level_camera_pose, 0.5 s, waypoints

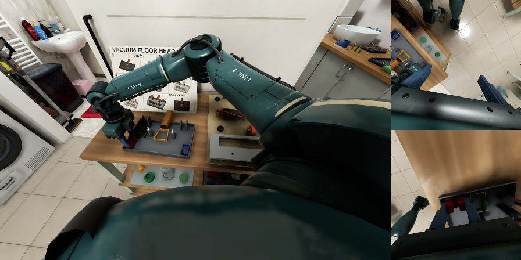R -266 421 321, -1 100 1, 14 0 99, 39. L -357 137 83, 0 100 0, -82 0 -57, 110. Base. Head -34 49. Camera 1300, 0 75 66, 100 0 0
R434605330499600501514500599039 L411534271500600500418500443110 B500500500 E500500

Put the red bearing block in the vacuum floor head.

R434605330499600501514500599054
